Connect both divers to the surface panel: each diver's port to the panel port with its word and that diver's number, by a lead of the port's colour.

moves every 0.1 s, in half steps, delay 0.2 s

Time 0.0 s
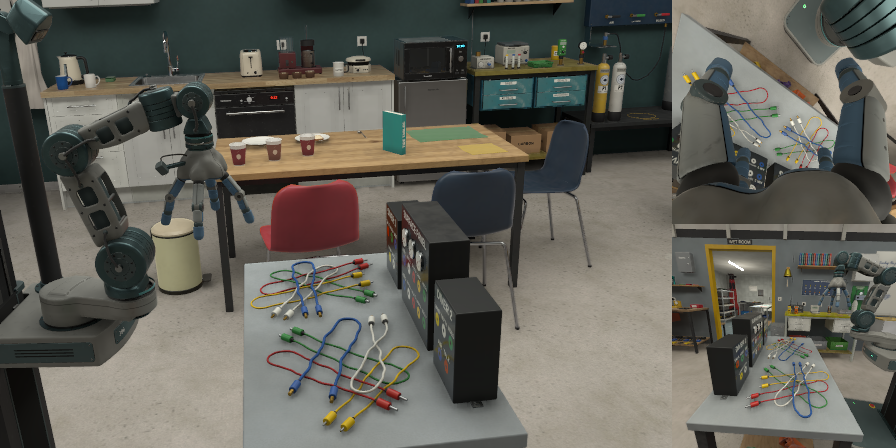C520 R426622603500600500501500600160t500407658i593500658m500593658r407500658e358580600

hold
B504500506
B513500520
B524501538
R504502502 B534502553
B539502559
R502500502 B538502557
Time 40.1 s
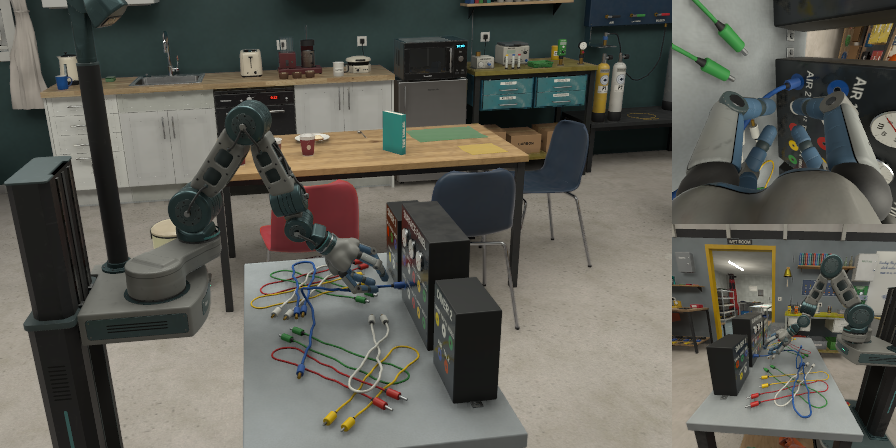C520 R521687658573567509556447436037t500472657i528500658m500528657r472500657e444577652

R427476422506546542500
R434482417507558534500
R439490419508564527500
R441494421506568522500
R443498421503572516500
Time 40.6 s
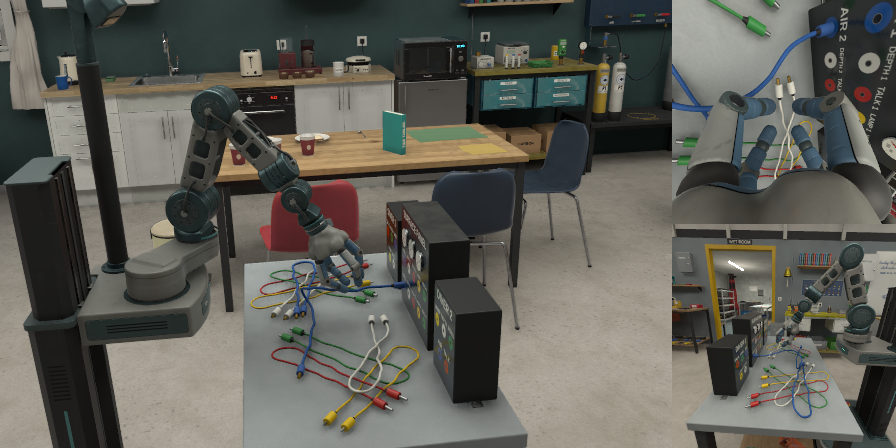C520 R503681642546588494549468419037t500472657i528500658m500528657r472500657e426569654

R447500422501574512500
R447502422497574508500
R447506422492574505500
R449510422490572499500
R451512422486572495500
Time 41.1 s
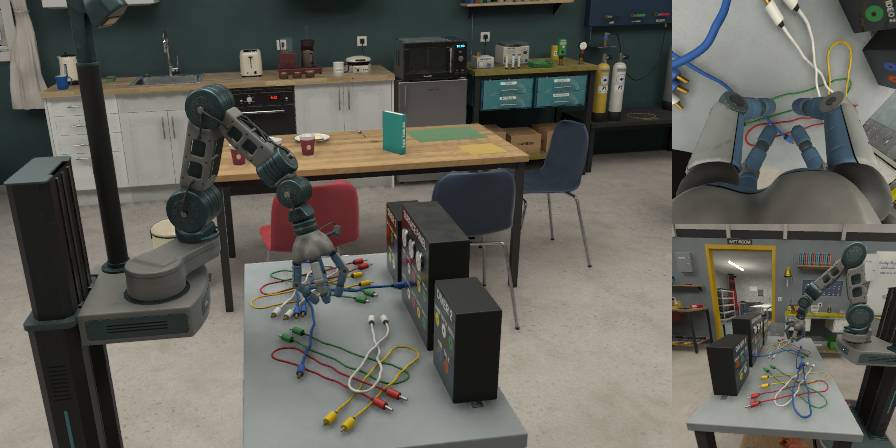C520 R488681621524594474494475403037t500472657i528500658m500528657r472500657e424569653

R451518422479570494500
R451524424475564492500
R456534430471554493500
R460540437469540495500
R474544456472522498500
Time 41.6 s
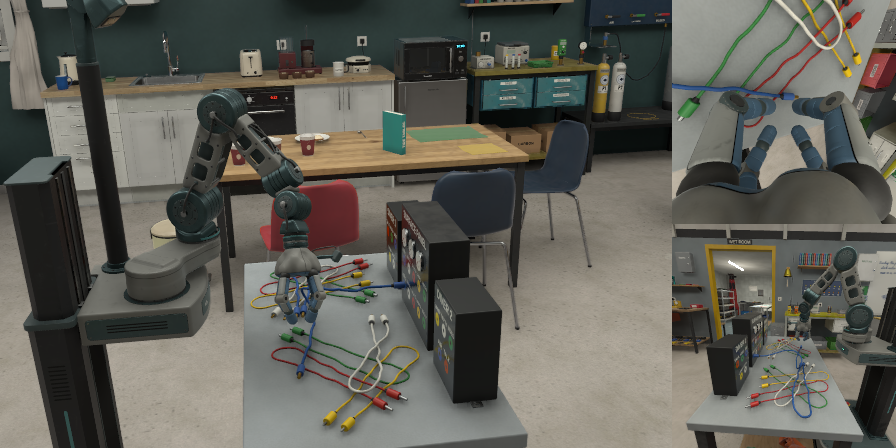C520 R475684602506589455441466427037t500472657i528500658m500528657r472500657e433572650

R486542475478508502500e558550501
R493530491486502503500e533538507
R498514498e514518505
hold
hold
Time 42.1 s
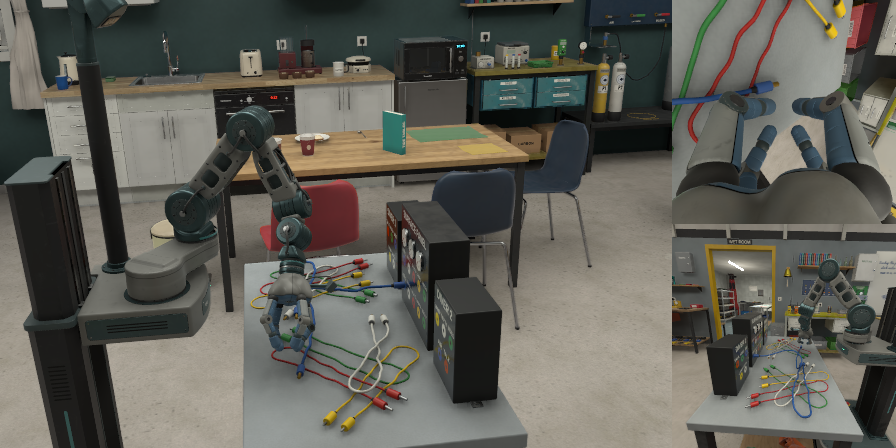C520 R467694589493576435424454454037t500472657i528500658m500528657r472500657e448582649

hold
hold
R515504491494500501500
R530510481488498501500
R536526479486498501500
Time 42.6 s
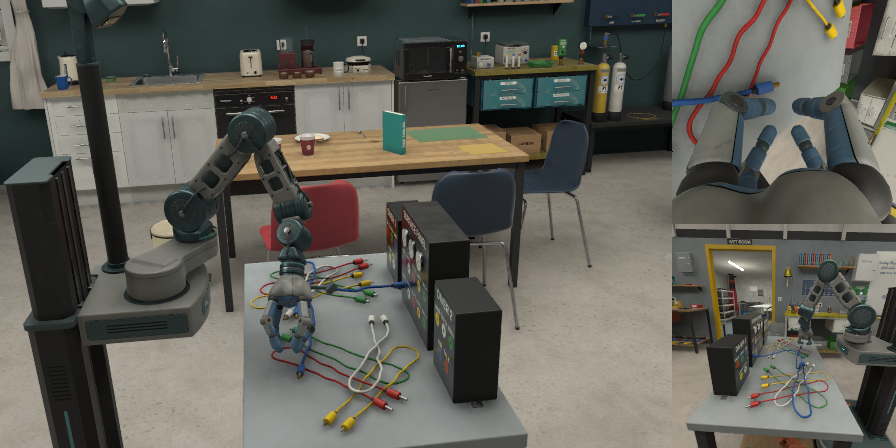C520 R467695589493576435425453454037t500472657i528500658m500528657r472500657e448583649

R530538481486500501500
R519540488
R510536495
R502526498
R500516500500498498500
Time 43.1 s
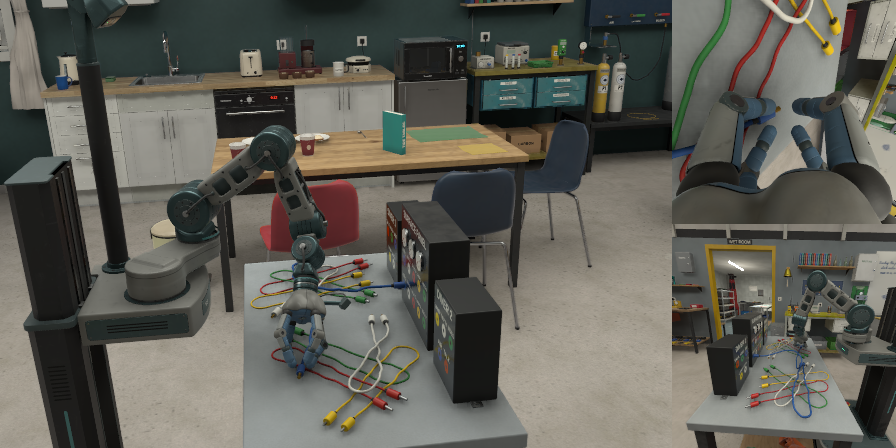C520 R475702584493568427425448459037t500472657i528500658m500528657r472500657e460594649

R498510502
R498508500t500504501i494500500m500494500r506500500
R498510502500500502500t500510501i488500500m500488500r512500500
R496510504i488500500m500488500r499500500
R494510503t500502499i493500497m500493497r507500497
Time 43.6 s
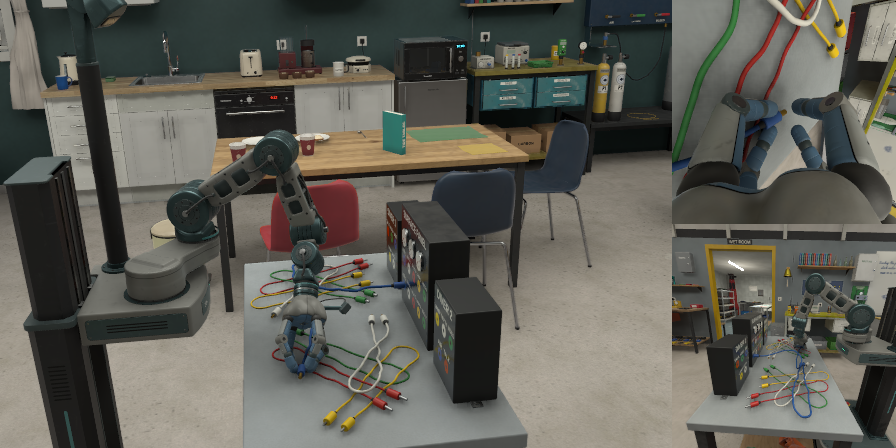C520 R475705584495568427425449458030t500477657i526500658m500526658r474500657e462597648

R494512503t500511495i485500493m500485493r519500492
Rt500516492i479500488m500479488r528500488
R496512502r528500488
R496512500r527500487
Rt500515492
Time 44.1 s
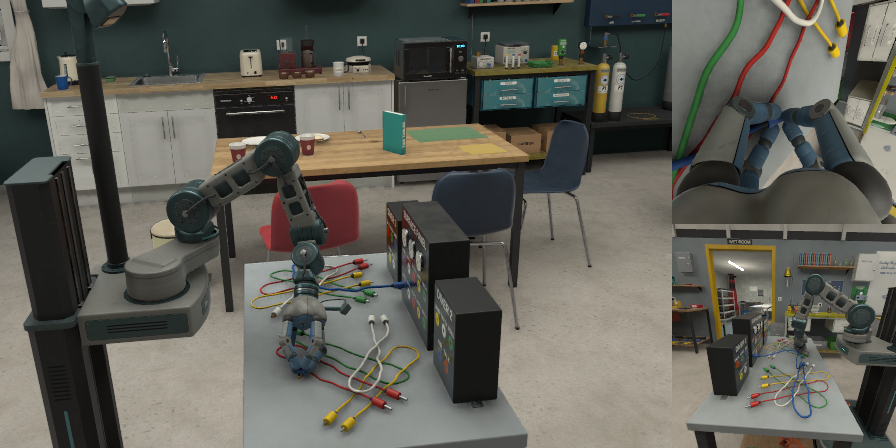C520 R475706585494568427425449459008t500482657i509500653m500510653r478500658e463598649

hold
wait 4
R498498498508500501500t500516492i485500491m500485491r529500485
R500482498514500501500t500517491i485500490r529500484
R506458495522496498500
R515444493528492498500
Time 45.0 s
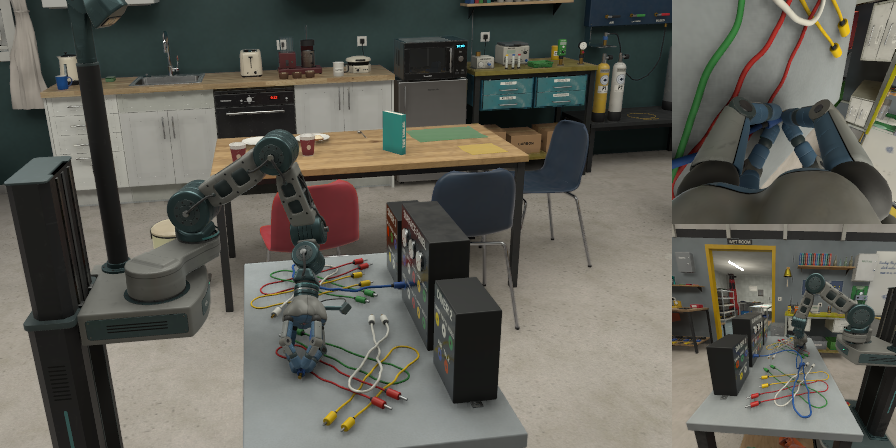C520 R475706585494569428425449457008t500482657i509500653m500509653r478500658e462597648

R529442487534478503500
R541450484537462509500
R549460484535446513500
R551470483531434513500
R555478483525428510500
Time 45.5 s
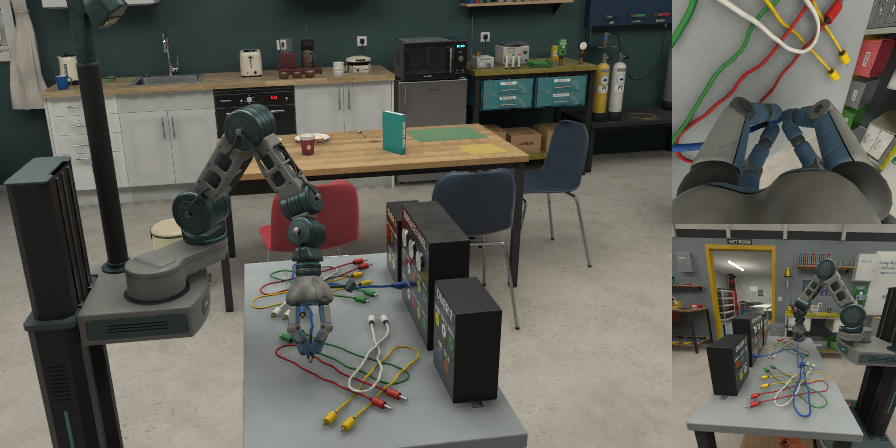C520 R482693583503587450438463431008t500483657i509500653m500509653r477500659e449579640

R555484483519426506500
R557490483514426503500
R559494485510424499500
R561498487506424495500
R563502488503424490500
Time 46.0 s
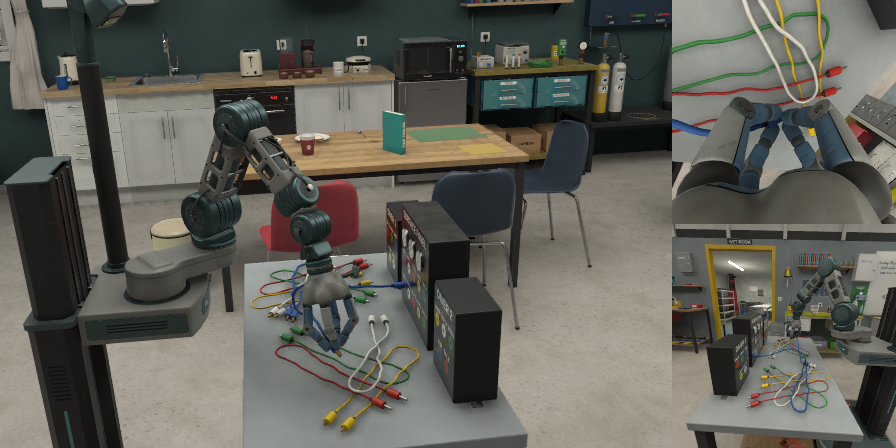C520 R497688580520595475497475403007t500483657i509500653m500509653r477500659e445574628

R567506488501426484500e515518444
R571508488498428478500
R579512489495434470500
R587516490495442462500
R586520494498460458500
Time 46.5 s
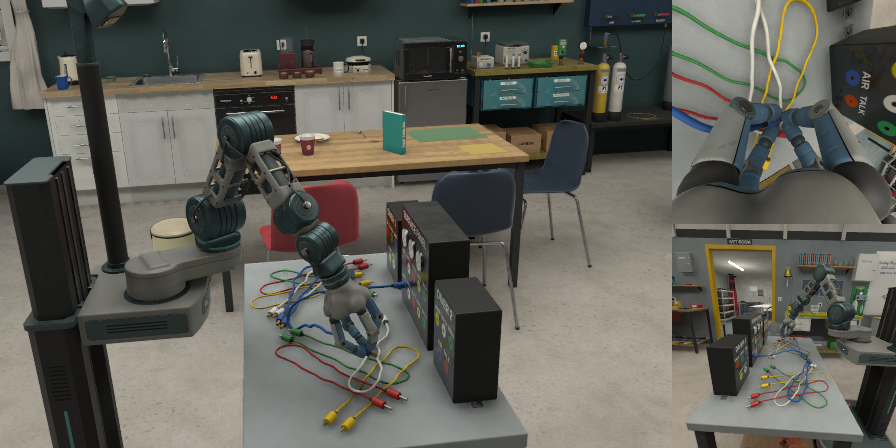C520 R515690577542591495554471421007t500483657i509500653m500509653r477500659e450578614

R580518499502478458500
R564514502505490463500
R547510504503496472500
R533506505503500484500
R524502504501500492500
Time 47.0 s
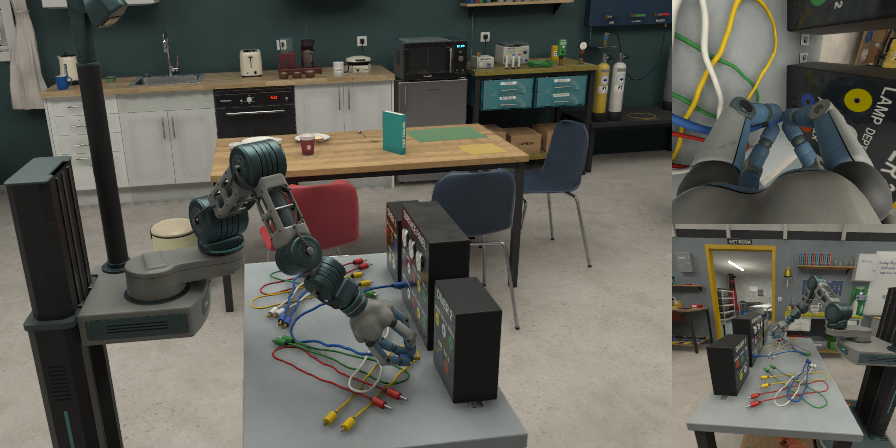C520 R535694577567574508560452436007t500483657i509500653m500509653r477500659e457590597

R516500503
R508500501
R504500502
hold
hold
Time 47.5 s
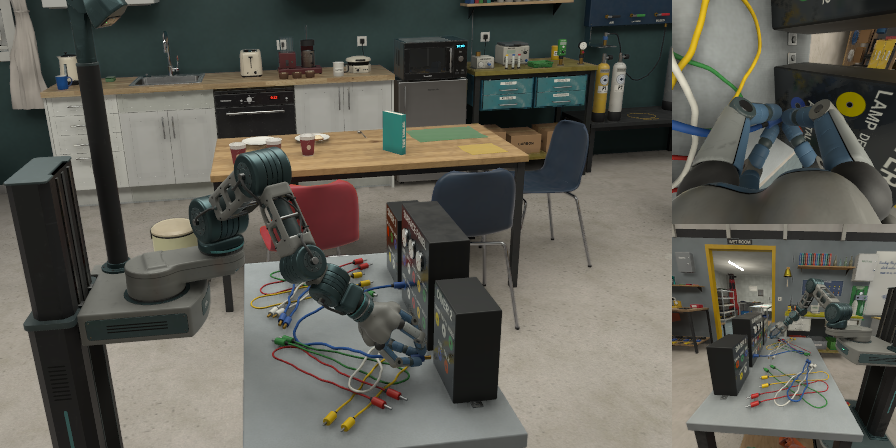C520 R541694577573568509557448436007t500483657i509500653m500509653r477500659e460594594

hold
R515494507502492496500t500524485i475500481m500475481r541500473
R527490512501484494500t500528481i469500474m500469474r546500465
R525494508t500528481i468500474m500469474r547500465
R516498505500494498500m500469474r547500464
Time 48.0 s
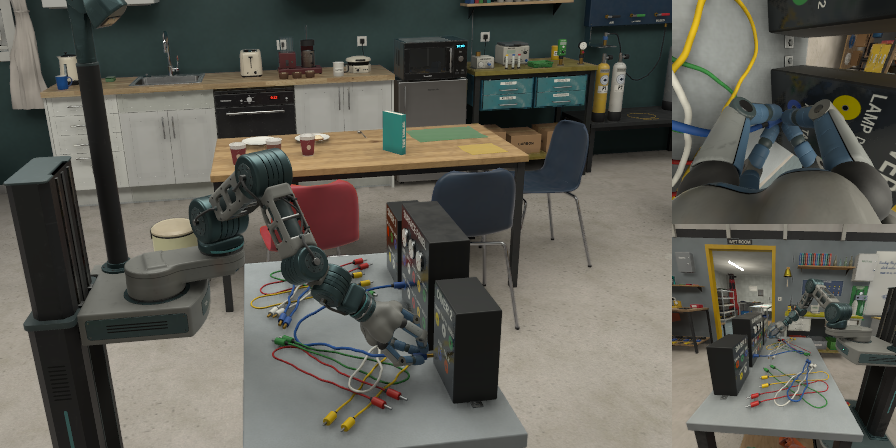C520 R543693579574567512558447438006t500484656i509500653m500509653r477500659e460594594

R512498503r548500464
R512498501500500500500
R516498503500500502500
R518496504498500504500
R518496502
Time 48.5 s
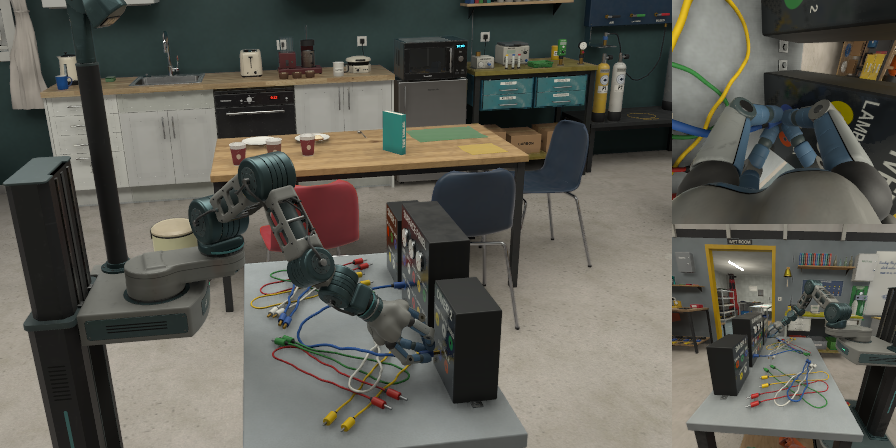C520 R546693579573567515560448440004t500486655i508500653m500509653r477500659e462596593

hold
R518498502
hold
hold
R508498503t500524484i470500476m500470476r547500466
R498498502t500523486i473500479m500473479r544500469
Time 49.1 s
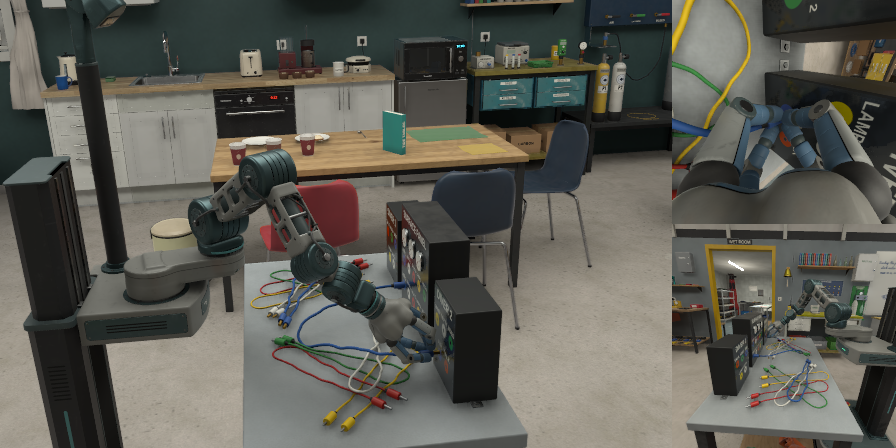C520 R546693579571569515562449440004t500486655i508500653m500509653r477500659e463595594

R490500501t500521487i475500481m500475481r542500471
R484502497t500520488i476500482m500476482r541500472
R486502497t500519489i477500483m500477483r540500474
Ri477500484m500478484r540500475
Rt500518489i478500484r539500475
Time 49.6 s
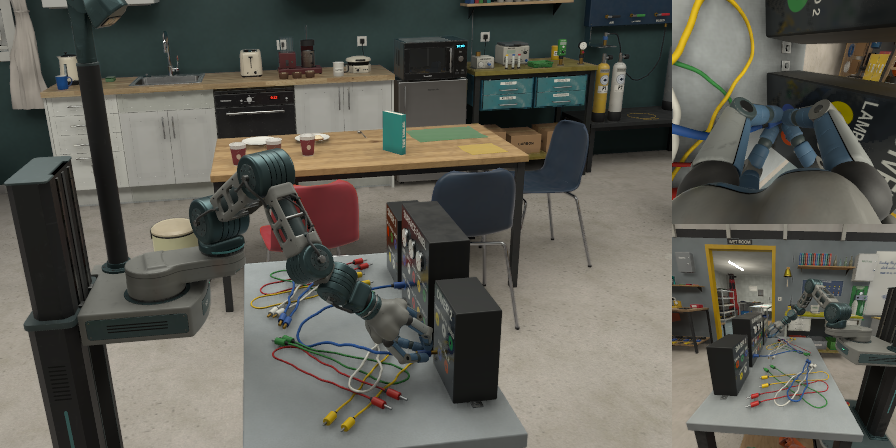C520 R544693579572568515561448440004t500486655i508500653m500509653r476500659e462594593

Rt500518490i478500485m500478485
Rm500479485r539500476
hold
hold
hold
hold
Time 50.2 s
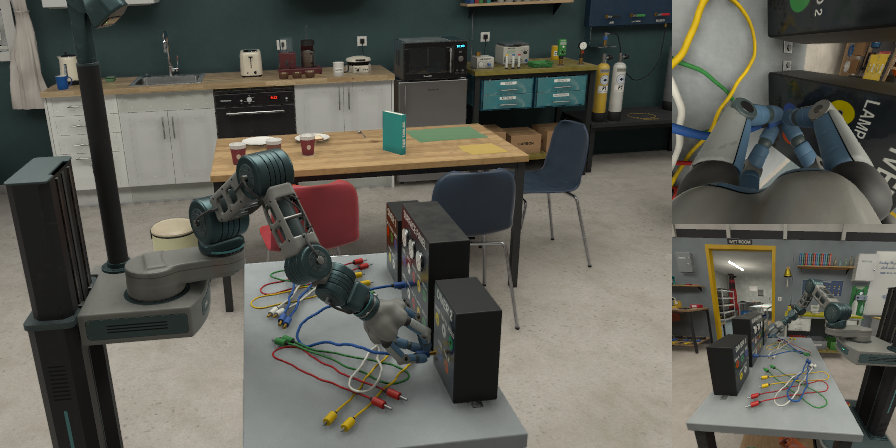C520 R544693579572568515561448440004t500486655i509500653m500509653r476500659e461594593

hold
R480494496
R457488490500500502500
R432484482500506504500e458474504
R416484477501514506500e449468511
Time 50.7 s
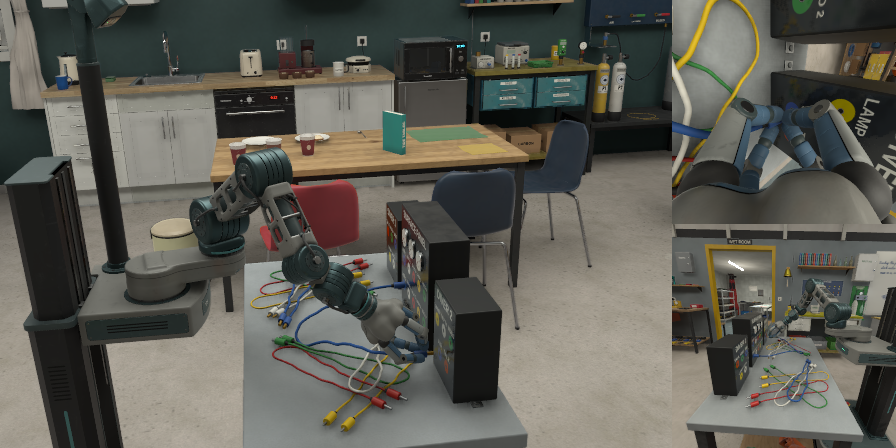C520 R541692579572568515561448440003t500486655i509500653m500509653r476500659e460594593

R410486478503528512500e448456529
R413490476504544518500e455450554
R420494477502556518500
R424498479499562516500
R428502478499568512500
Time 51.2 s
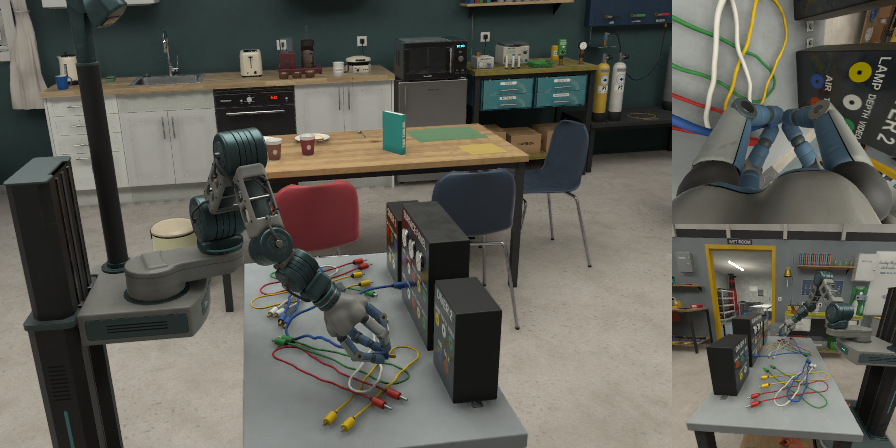C520 R521689573568573502552454428003t500486655i509500653m500509653r476500659e448584599

R430506476497570506500t500516491i479500486m500479486r539501476
R430510478492570501500
R430512476490570495500t500516490i479500485r539501476
R430520476487568489500r539501476
R432530476485560487500m500479485r539501476
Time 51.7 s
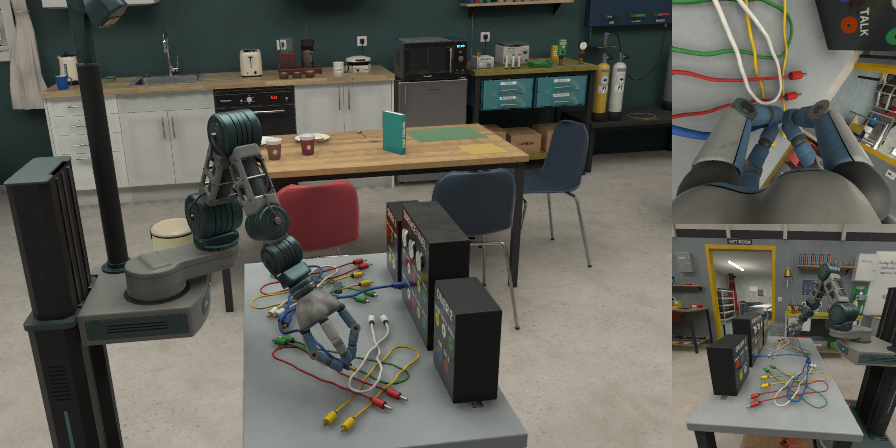C520 R499690566550577460500454411004t500486655i509500653m500509653r476500659e443577616

R436544478487542489500r539501476
R446554479491522493500r539502476
R464554483496510496500r539502476
R483546491t500512493i484500489m500484489r530501483
R494526499t500504498i494500497m500494497r511501496
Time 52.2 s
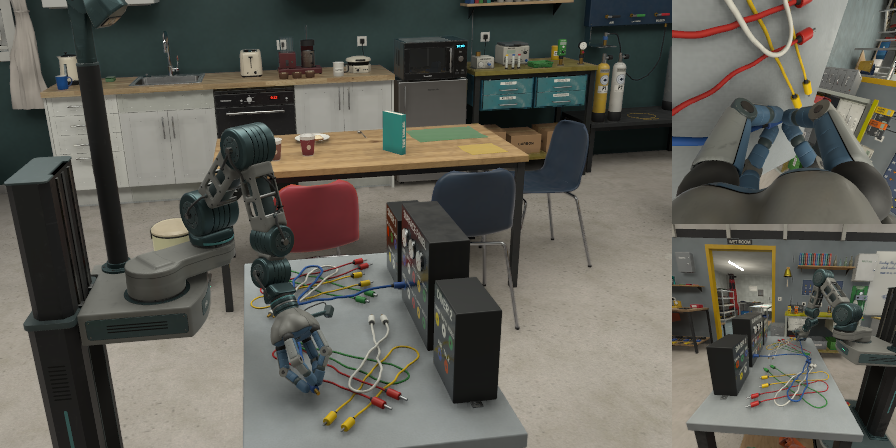C520 R482701559536569437463449423003t500486655i509500653m500509653r476500659e450585616

Rt500499500i501500500m500501500r499500500
Rt500497500i503500500m500503500r497500500
Rt500496500i505500500m500504500r495500500
Rt500490501i512500502m500512502r492500499
Rt500489501i513500503m500513503r493500499
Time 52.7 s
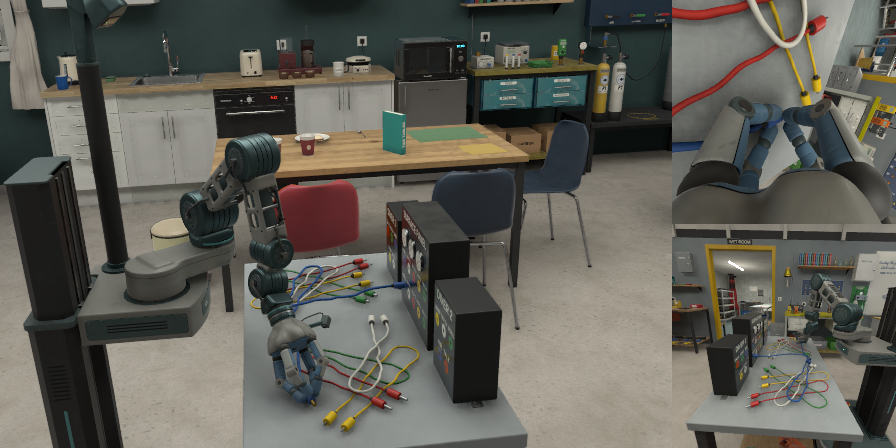C520 R481705558536568436462448423011t500482656i512500654m500512654r475500659e453590612

Rt500488501i512500503m500512503r493500499
Rt500492501m500507502
Ri504500501m500504501
Rt500498501i503500501r498500501
R498500504t500505498i489500496m500489496r510500497
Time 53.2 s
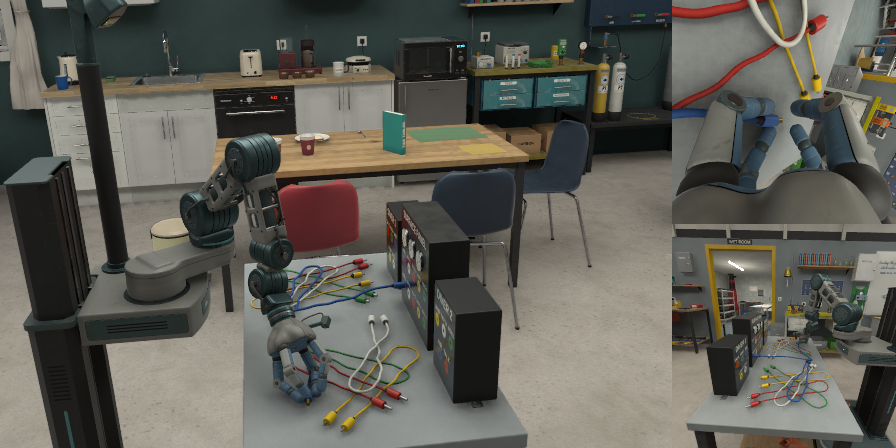C520 R481705558536568436462448423036t500471657i526500657m500526657r471500656e453590612

R499498506t500514494i477500489m500477489r523500490
R498496504t500520490i469500482m500469482r531500483
R500496502498500498500t500514494i481500489m500481489r520500489
R500498500496500498500t500506498i496500499m500497499r509500496
R500498502496500498500t500500501i505500504m500506504r499500501
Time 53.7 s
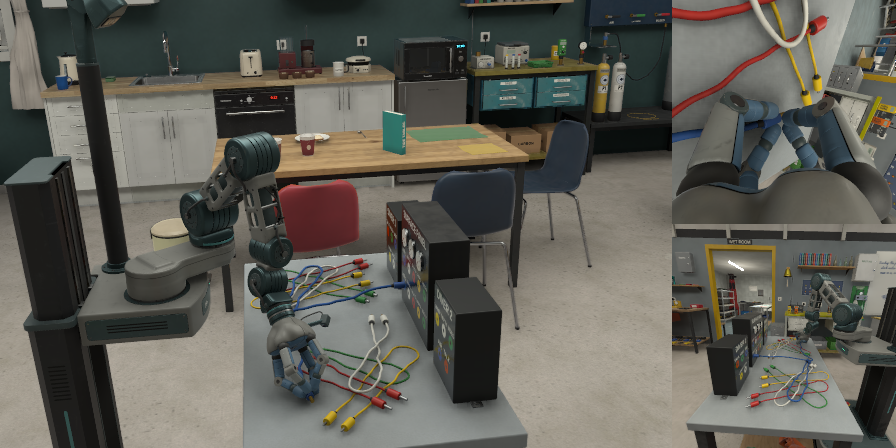C520 R481705559536568436462448423012t500478653i509500649m500509649r482500652e452590612

R500498502496500498500t500497503i510500506m500510506r495500503
R500500500496500496500i512500505m500512505r495500503
R500500500t500499501
hold
hold
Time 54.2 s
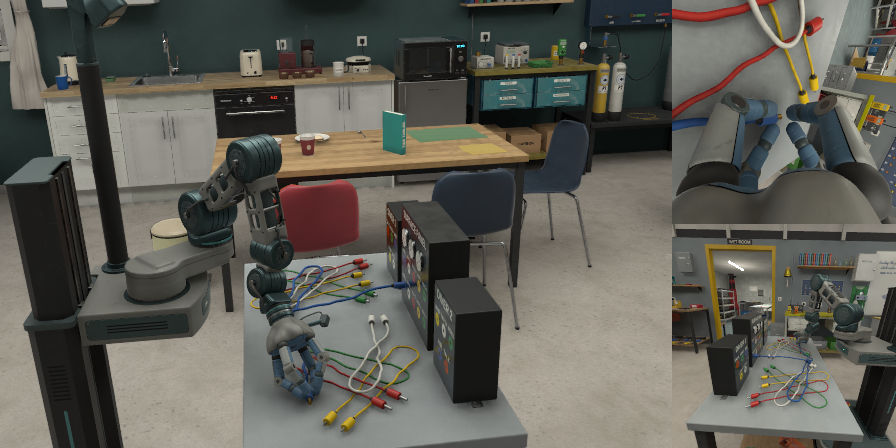C520 R481704559537565434461446425023t500475656i517500655m500518655r478500655e453591613

Ri502500500m500502500
Rt500499501i502500501m500502501r498500501
Ri503500501m500502501
Rt500498501m500502501r498500501
R498492500t500499500r498500500
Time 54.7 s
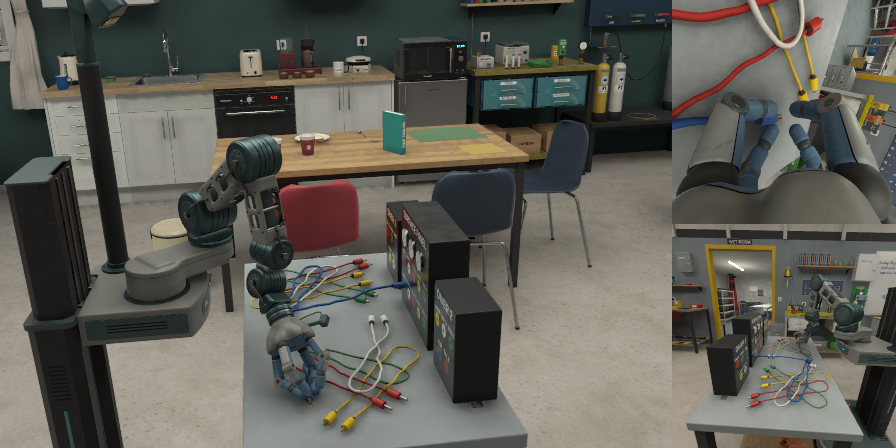C520 R481704559538565434461446425030t500475657i524500656m500524656r476500656e453591613

R498484500
R496474498i501500500m500501500r499500500e479478514
R490468497502500502500t500498501i503500501m500503501r498500501e464468519
R477466494511500507500r498500501e447456517
R469470493517500511500e439454515
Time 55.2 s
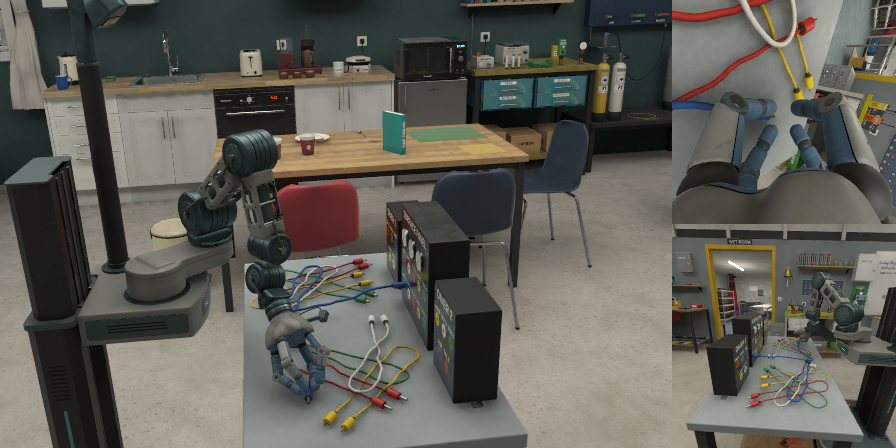C520 R480700559538565434461446425033t500474657i526500657m500525657r474500657e451589615

R469478493517500511500i501500500m500501500e451466512
R478488496515500507500t500500499e466478507
R488494497508500503500e480490504
R494498497
hold
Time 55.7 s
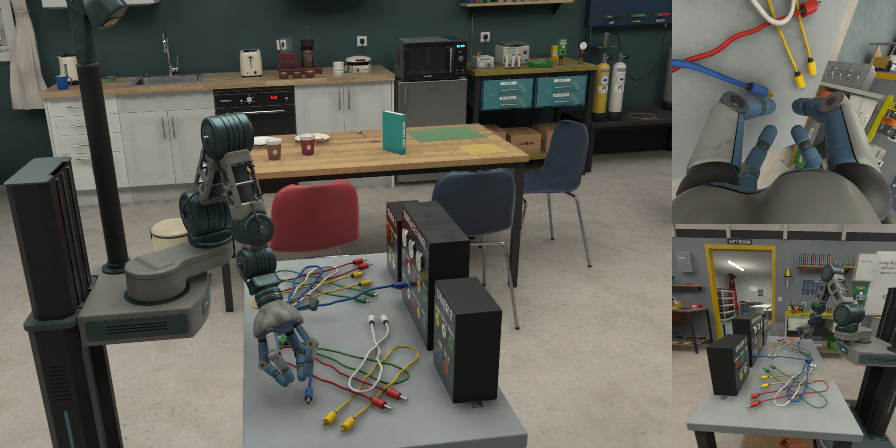C520 R473695558532575442464453419037t500472658i528500658m500528657r473500657e438579619

hold
hold
R500498500
hold
R501496506502508504500
R501492512505518506500
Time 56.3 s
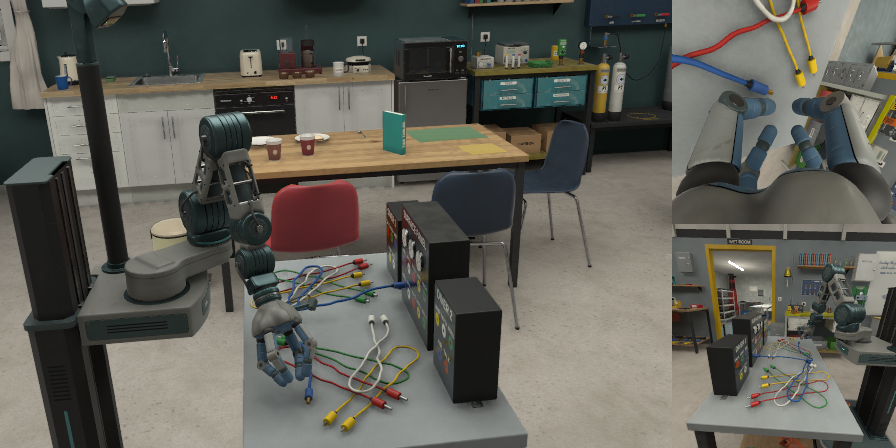C520 R473695558532575443465453419037t500472657i528500657m500528657r473500657e437579619

R503490516506532503500
R504488518506544501500
R504490520504550498500
R504496520498550496500
R501506516494538499500
